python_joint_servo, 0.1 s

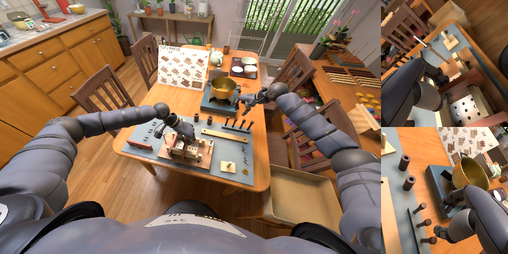R joints 53 43 -53 82 66 -59 -6, 638 -231 183, 0 0 -100, 82 57 0, 34, tips 15 22 125, 24 71 125, 6 71 126, -10 40 66, -21 39 59. L joints 63 38 -86 96 96 -52 -51, 454 54 117, 0 -2 -100, 14 99 -2, 7, tips 14 -35 124, 24 -56 125, 7 -57 125, -10 -42 56, -22 -42 51. Torso joints 748. Base. Camera 124 6 700, 59 5 -81, 8 -100 0
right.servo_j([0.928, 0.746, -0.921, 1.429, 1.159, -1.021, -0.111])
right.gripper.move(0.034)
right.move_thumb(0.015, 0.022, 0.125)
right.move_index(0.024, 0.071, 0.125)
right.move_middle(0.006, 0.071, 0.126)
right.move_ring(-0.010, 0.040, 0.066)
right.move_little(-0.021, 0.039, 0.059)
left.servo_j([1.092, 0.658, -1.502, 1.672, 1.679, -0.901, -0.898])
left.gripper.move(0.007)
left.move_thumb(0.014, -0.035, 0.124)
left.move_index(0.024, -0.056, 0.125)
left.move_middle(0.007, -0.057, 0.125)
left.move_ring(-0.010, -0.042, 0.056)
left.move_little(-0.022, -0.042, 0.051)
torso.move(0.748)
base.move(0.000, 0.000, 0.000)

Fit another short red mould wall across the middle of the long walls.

right.servo_j([0.929, 0.745, -0.921, 1.426, 1.160, -1.021, -0.113])
right.move_index(0.023, 0.071, 0.126)
right.move_middle(0.006, 0.072, 0.126)
left.servo_j([1.084, 0.654, -1.503, 1.662, 1.676, -0.897, -0.907])
left.gripper.move(0.000)
left.move_thumb(0.016, -0.053, 0.117)
left.move_index(0.022, -0.047, 0.122)
left.move_middle(0.006, -0.049, 0.121)
left.move_ring(-0.011, -0.042, 0.057)
